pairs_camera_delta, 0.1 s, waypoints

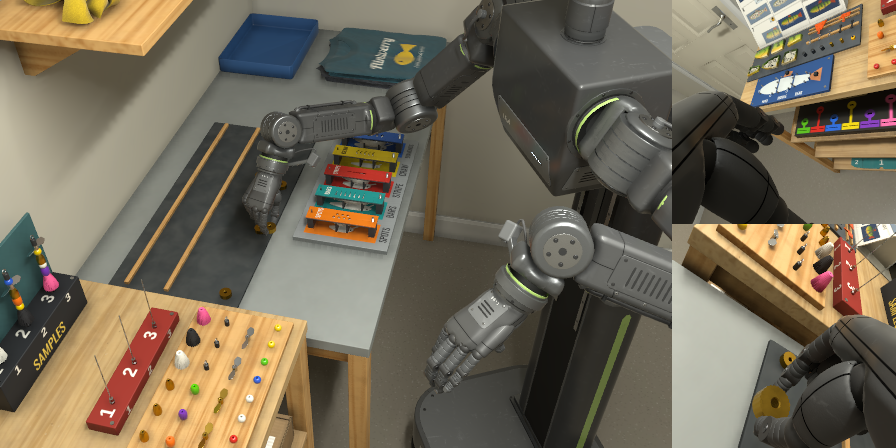R -138 4 1538, 2 74 67, -44 61 -66, 11, tips 13 22 104, 13 54 105, 5 38 53, -9 36 47, -18 35 43. L 163 171 936, 2 74 67, 91 -29 29, 81, tips 13 10 103, 18 -89 104, 3 -90 105, -11 -90 102, -24 -88 86. Base. Camera 1963, -2 -74 -67

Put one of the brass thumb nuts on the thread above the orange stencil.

R: position x=+29 y=-6 z=+10 rotation rx=-0.6 ry=-7.9 rz=-7.6 grip=-11 thumb thumb_x=+1 thumb_y=+12 thumb_z=-3 index index_x=+2 index_y=-12 index_z=-3 middle middle_x=+0 middle_y=-1 middle_z=+1 ring ring_x=+0 ring_y=+0 ring_z=+0 little little_x=+1 little_y=-1 little_z=+1 | L: position x=+0 y=+1 z=+0 rotation rx=-0.1 ry=+0.0 rz=+0.0 | base forward=+0 left=+0 turn_left=+0.0
